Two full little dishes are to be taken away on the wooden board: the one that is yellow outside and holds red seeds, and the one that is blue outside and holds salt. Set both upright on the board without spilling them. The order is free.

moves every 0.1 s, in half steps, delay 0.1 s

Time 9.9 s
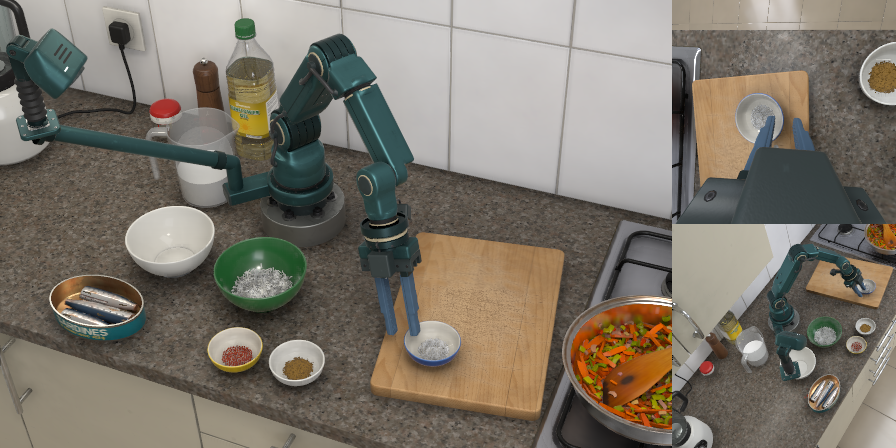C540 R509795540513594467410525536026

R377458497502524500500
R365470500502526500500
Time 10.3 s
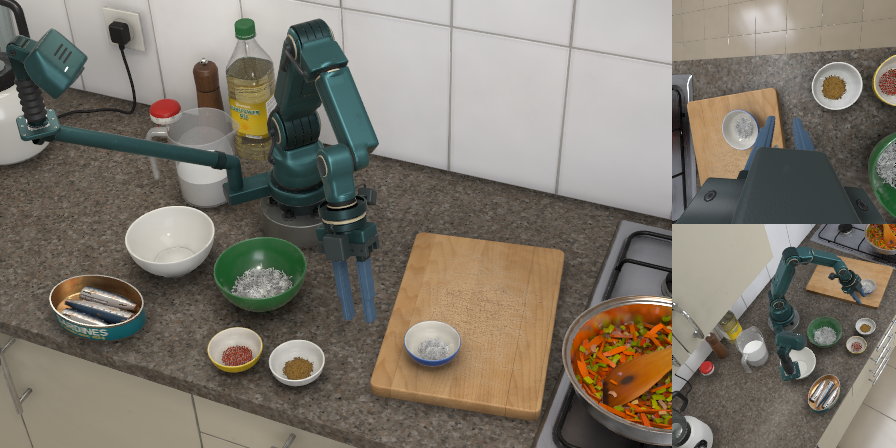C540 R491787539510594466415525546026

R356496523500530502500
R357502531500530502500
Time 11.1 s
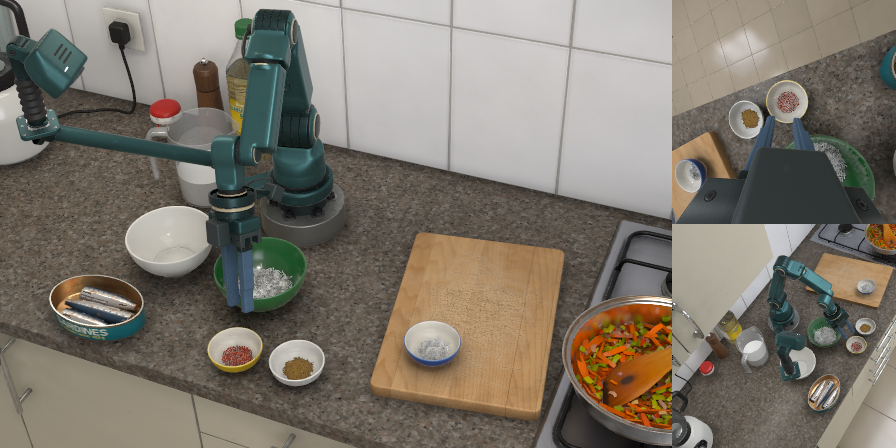C540 R449788549500593464434526570026

R474528513502508502500
hold
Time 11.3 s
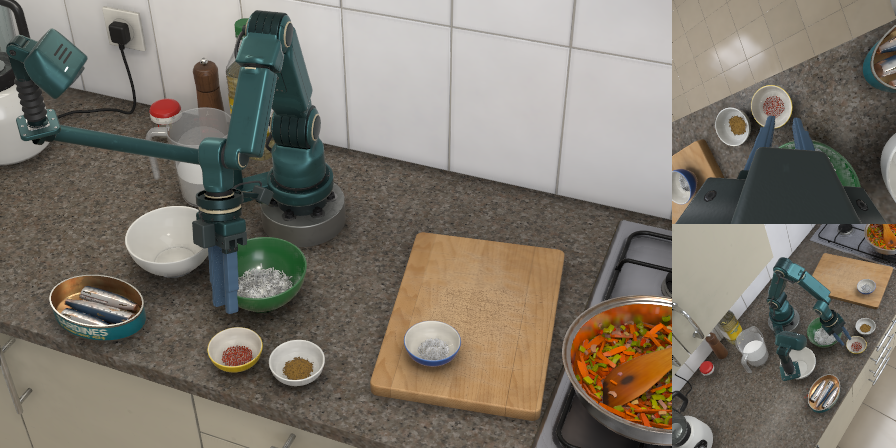C540 R442792552497593464438526574026

hold
R498502500
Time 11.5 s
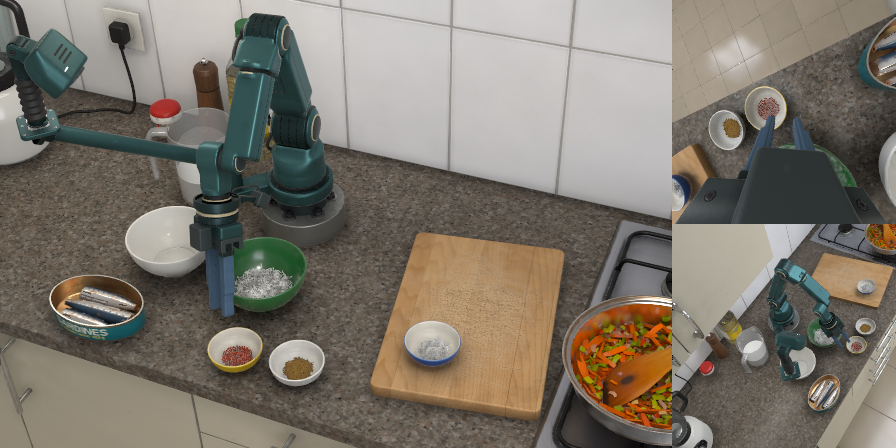C540 R441794553496593465439526575026

hold
hold
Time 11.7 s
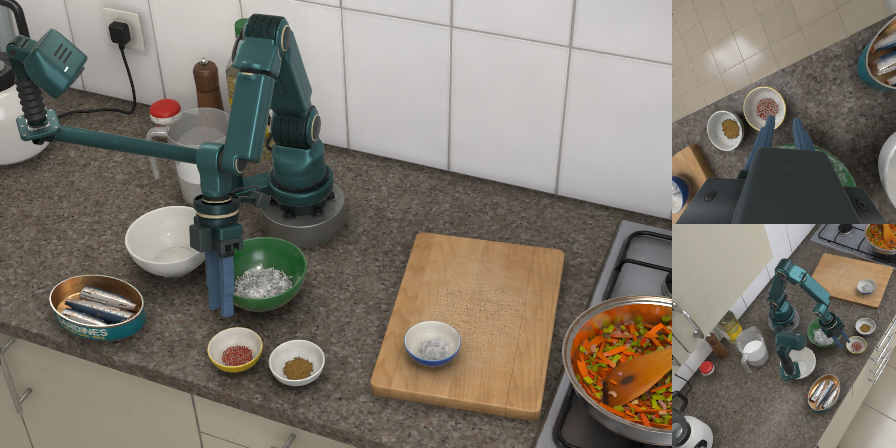C540 R441794553496594465439525575026

R499514494
R497528490
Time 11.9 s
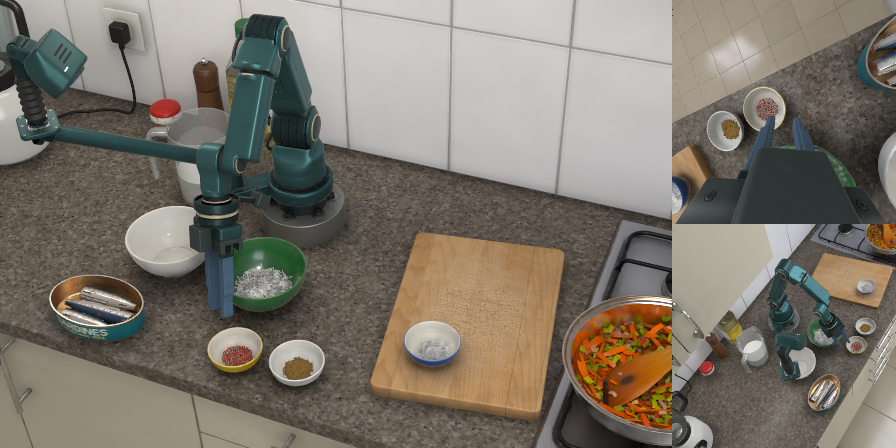C540 R441794553496594465439525575026

R496544483
R496552479
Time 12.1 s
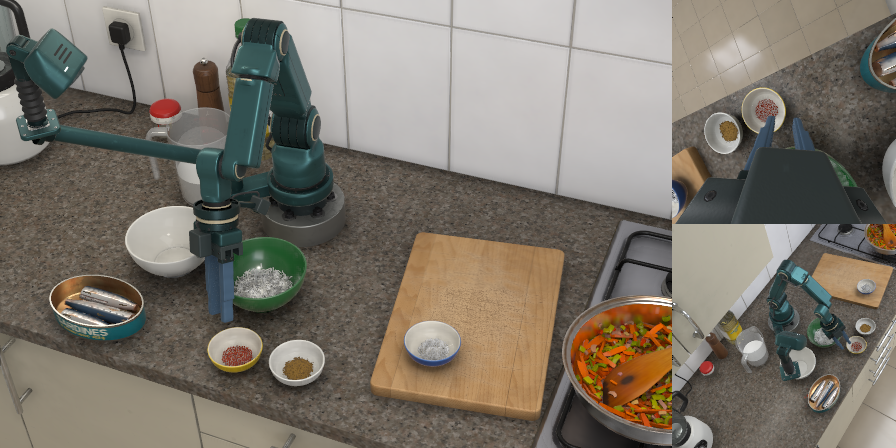C540 R440797552496594465439525575026

R496546481
R498534486
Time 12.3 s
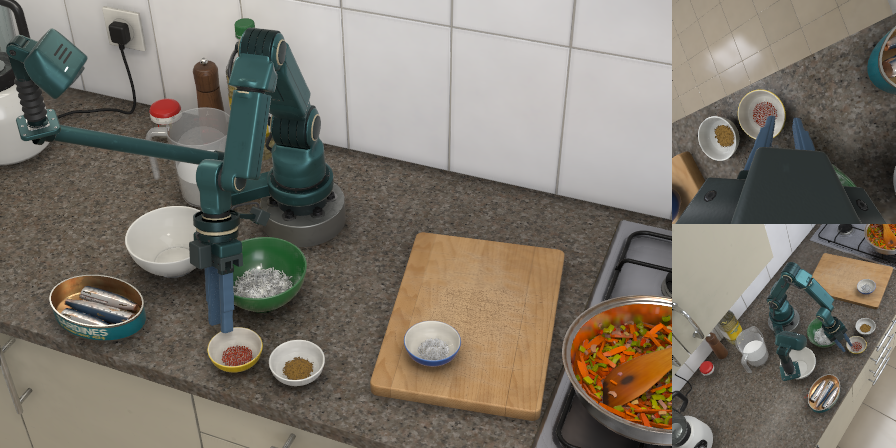C540 R440801550496594465439525575026

R499518492
hold
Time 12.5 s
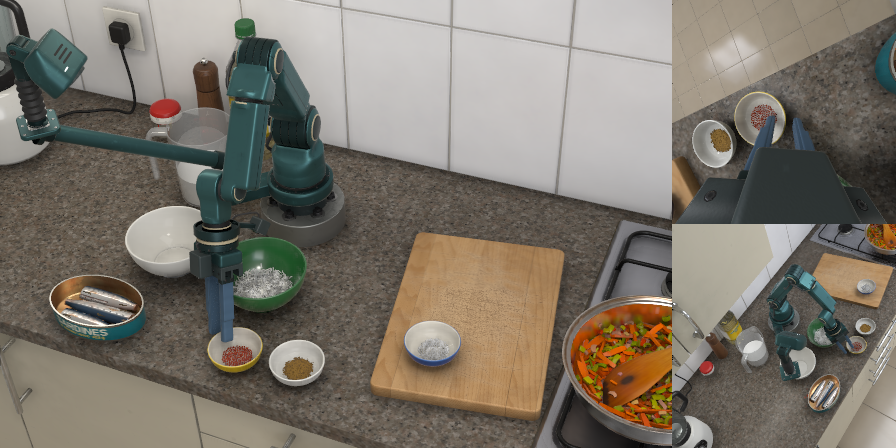C540 R440804549496594465439525575026

hold
hold
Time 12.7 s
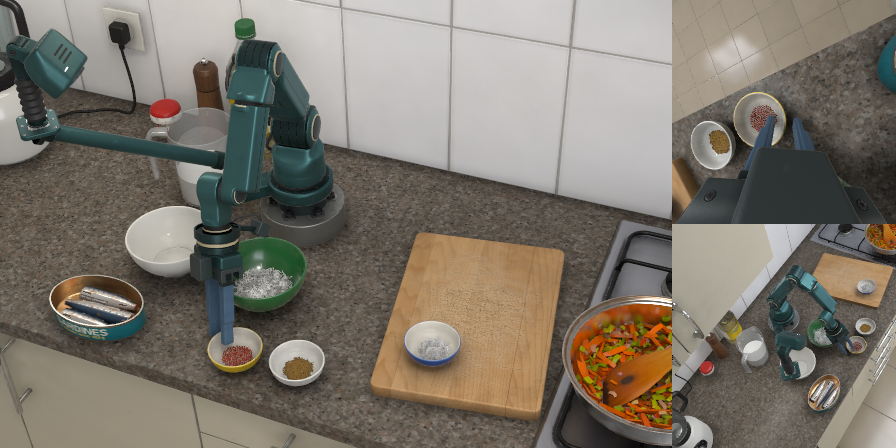C540 R440805549496594465439525575026

R500500500500500500474
hold
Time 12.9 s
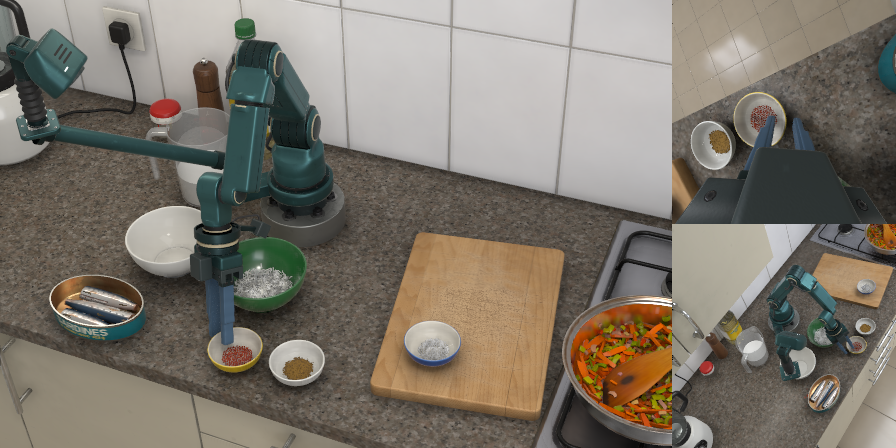C540 R440805549496594465439525575026

hold
hold
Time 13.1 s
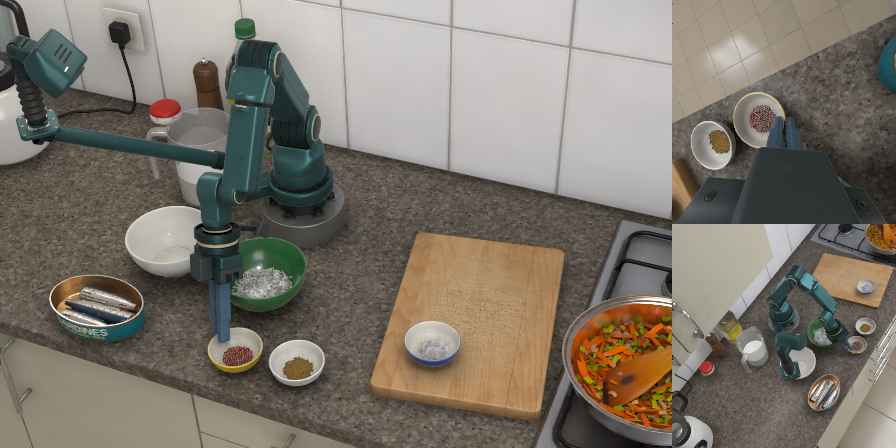C540 R440805549496594465439525575004

R500498500
R500492500
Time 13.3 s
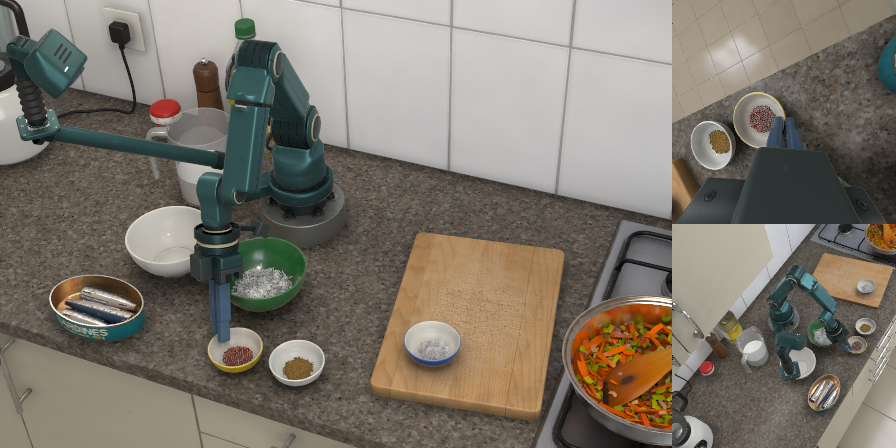C540 R440805549496594465439525575004

R500482500
R502462500
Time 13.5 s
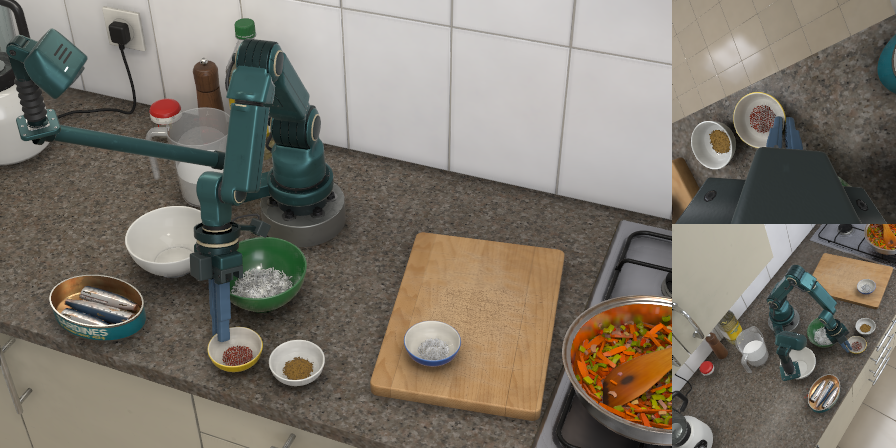C540 R440804549495594465439525575004

R506446501498496500500
R516432500498492500500
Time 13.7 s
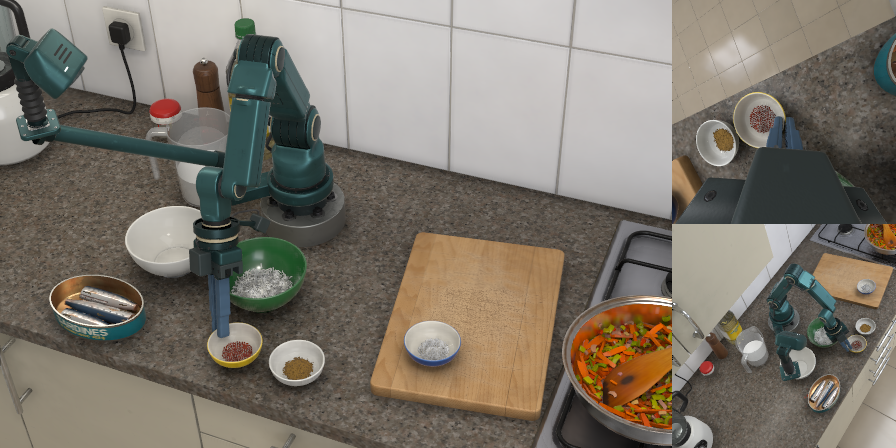C540 R440801549495594465439525575004

R528432501500486500500
R532444502500486500500
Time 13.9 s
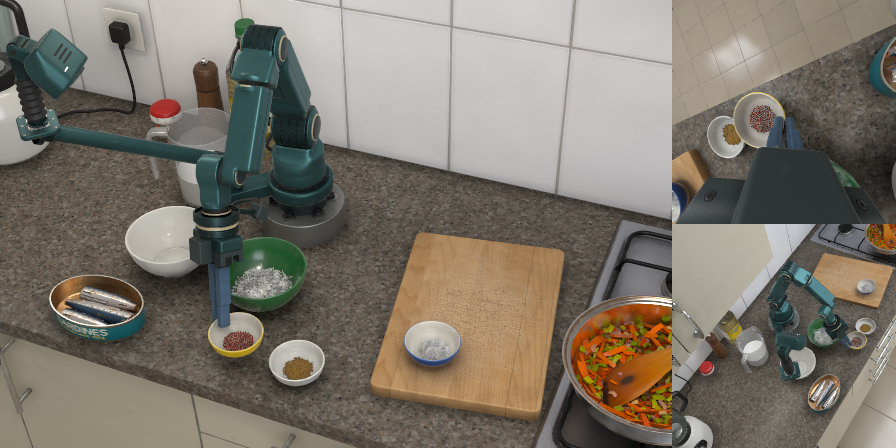C540 R441795549496593464437526573004

R528464503500488500500
R518482502
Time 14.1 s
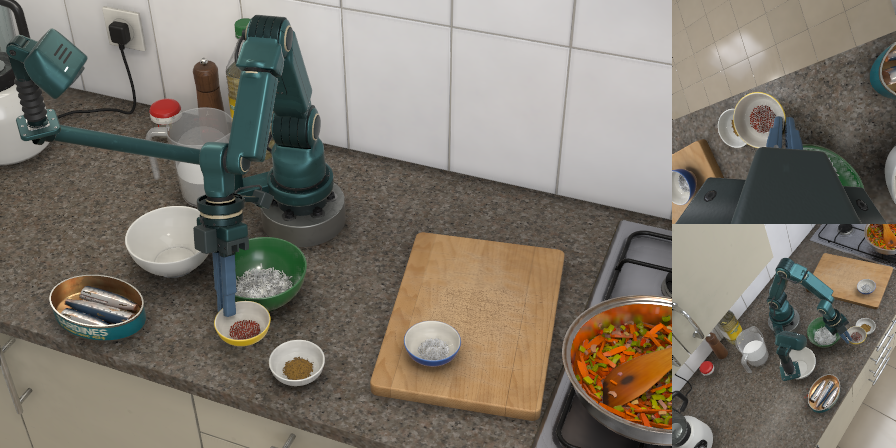C540 R444790549498593465434525571004

hold
hold
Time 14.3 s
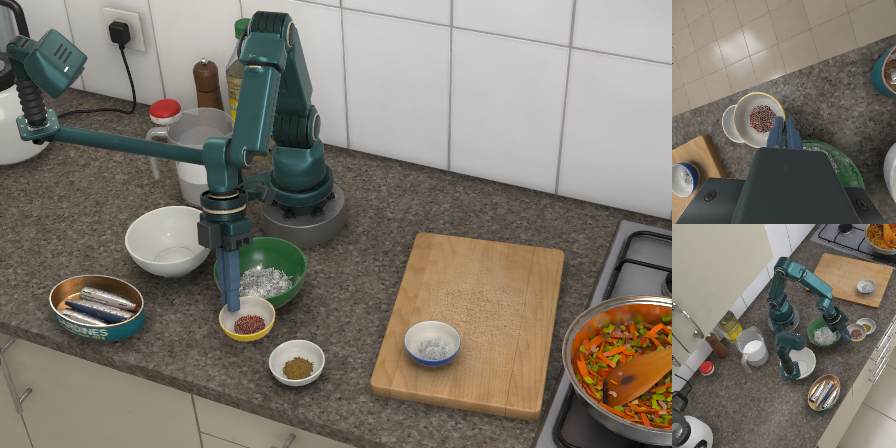C540 R446789549498593464432525569004

hold
R508494499500496500500
R520490500500492500500
